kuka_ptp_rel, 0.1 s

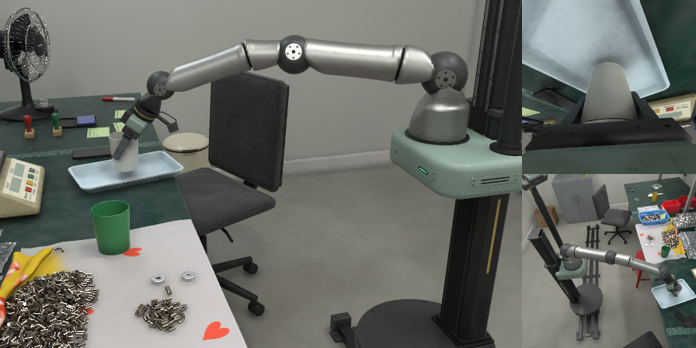R joints 26 79 20 32 -26 37 8, 839 -305 79, 52 -20 -83, 35 94 0, 78. Torso joints 507. Base. Camera 885 1295 638, -25 -89 -38, -96 27 0

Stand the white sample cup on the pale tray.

PTP_REL {A1 -0.10, A2 0.85, A3 -0.01, A4 -0.62, A5 0.06, A6 -0.23, A7 -0.21}
GRIP(74.0)
